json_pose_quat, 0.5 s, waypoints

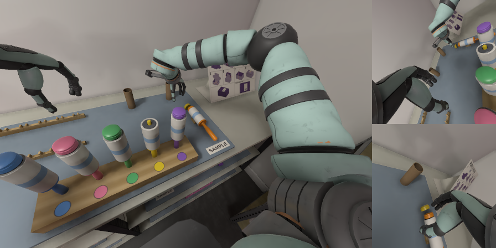R 613 -282 956, -10 -3 -99, 53 -85 -2, 50, tips 13 8 104, 18 71 105, 4 70 105. L 490 64 1116, -1 1 -100, -78 62 2, 49, tips 13 -8 105, 18 -70 105, 3 -70 105. Base. Head -29 37. Camera 173 -43 1303, 56 -39 -73, -48 -87 10
{"right": {"position": [0.613, -0.282, 0.956], "rotation": [0.002, 0.960, 0.277, -0.051], "gripper": 0.050, "thumb": [0.013, 0.008, 0.104], "index": [0.018, 0.071, 0.105], "middle": [0.004, 0.070, 0.105]}, "left": {"position": [0.490, 0.064, 1.116], "rotation": [0.004, 0.435, -0.901, -0.007], "gripper": 0.049, "thumb": [0.013, -0.008, 0.105], "index": [0.018, -0.070, 0.105], "middle": [0.003, -0.070, 0.105]}, "base": [0.000, 0.000, 0.000], "head": [-0.515, 0.646]}

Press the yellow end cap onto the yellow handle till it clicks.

{"right": {"position": [0.635, -0.359, 0.896], "rotation": [0.007, 0.994, 0.074, -0.076], "middle": [0.004, 0.071, 0.105]}}
